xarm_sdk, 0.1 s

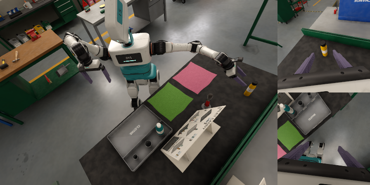R 415 -146 411, 0 0 -100, 0 -100 0, 128. L 267 824 159, 19 69 -70, 97 -26 0, 80. Base. Camera 967 318 1044, -56 -23 -80, -10 97 -21
right.set_servo_cartesian([415.3, -146.5, 411.1, -179.9, 0.0, 0.0])
right.set_gripper_position(850)
left.set_servo_cartesian([266.8, 823.6, 158.5, 180.0, -45.9, 74.9])
left.set_gripper_position(533)
base.move(0.0, 0.0, 0.0)

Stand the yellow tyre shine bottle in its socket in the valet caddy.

right.set_servo_cartesian([415.4, -146.3, 411.0, -180.0, 0.0, 0.0])
left.set_servo_cartesian([277.2, 856.9, 132.3, 179.9, -46.1, 74.9])
left.set_gripper_position(513)
